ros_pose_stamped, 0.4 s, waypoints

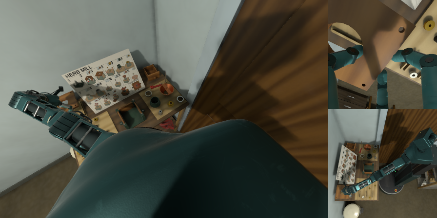R 654 311 929, 3 0 -100, -100 -3 -3, 44, tips 0 -42 153, 21 12 148, -21 12 148. Base. Camera 83 -34 1533, 38 -25 -89, -55 -84 0
pose: {position: {x: 0.6540, y: 0.3110, z: 0.9287}, orientation: {x: -0.718, y: 0.696, z: -0.011, w: 0.013}}
gripper: {position: 0.0444}
thumb: {thumb_x: 0.0000, thumb_y: -0.0419, thumb_z: 0.1526}
index: {index_x: 0.0215, index_y: 0.0124, index_z: 0.1483}
middle: {middle_x: -0.0214, middle_y: 0.0124, middle_z: 0.1485}
base: {forward: 0.0000, left: 0.0000, turn_left: 0.000}

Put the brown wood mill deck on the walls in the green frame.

pose: {position: {x: 0.6543, y: 0.3113, z: 0.9726}, orientation: {x: -0.718, y: 0.696, z: -0.012, w: 0.014}}
gripper: {position: 0.0296}
thumb: {thumb_x: 0.0000, thumb_y: -0.0169, thumb_z: 0.1446}
index: {index_x: 0.0090, index_y: 0.0049, index_z: 0.1423}
middle: {middle_x: -0.0094, middle_y: 0.0054, middle_z: 0.1425}
